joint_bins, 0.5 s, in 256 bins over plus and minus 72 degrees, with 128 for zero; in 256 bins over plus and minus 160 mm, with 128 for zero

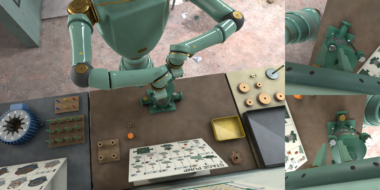R joints 99 20 -100 96 122 -97 23, 451 -51 234, 0 -1 -100, -99 12 0, 30. L joints 90 26 -90 114 120 -109 26, 382 68 232, -1 0 -100, 99 -11 -1, 30. Torso joints 389. Base. Camera 727 -230 1078, -34 13 -93, 40 92 -2

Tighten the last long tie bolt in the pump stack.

122 132 138 138 127 116 69 68 138 129 119 124 130 139 189 68 128 128 128 128
